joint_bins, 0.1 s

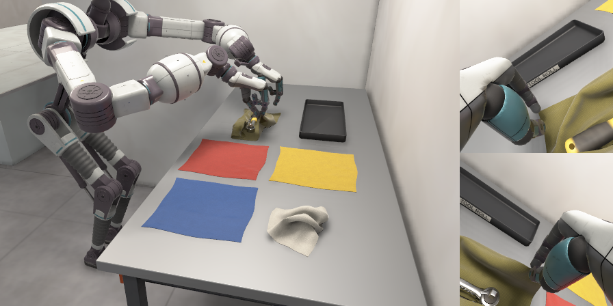R joints 95 46 -66 109 35 -71 57, 828 -150 958, 24 2 -97, 97 7 24, 0, tips 21 50 152, 25 68 154, 9 56 78. L joints 110 39 -86 102 43 -72 70, 837 91 923, 9 0 -100, -100 -1 -9, 5, tips 21 -40 153, 24 -76 155, 9 -55 93. Torso joints 405. Base. Camera 1040 -1446 1435, -22 87 -44, 97 24 0

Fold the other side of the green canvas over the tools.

128 127 128 127 128 127 128 0 128 128 128 128 128 128 128 128 128 128 127 129 124 135 129 122 20 128 129 128 128 127 128 128 128 128 128 128 128 128
